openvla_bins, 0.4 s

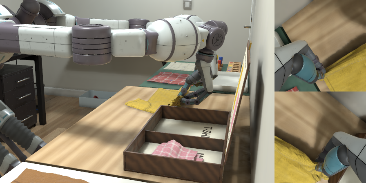R 182 21 1308, -70 60 39, 65 76 0, 0, tips 21 46 154, 30 64 155, 6 64 154. L 258 -46 1553, -70 60 39, -65 -76 -1, 0, tips 20 -49 154, 30 -58 153, 6 -62 155. Base. Camera 438, 0 -96 -27

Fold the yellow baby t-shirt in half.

143 138 126 129 128 129 1 128 128 128 128 128 128 128 128 128 142 137 126 128 129 131 0 128 128 128 128 128 128 128 128 128 128 128 128
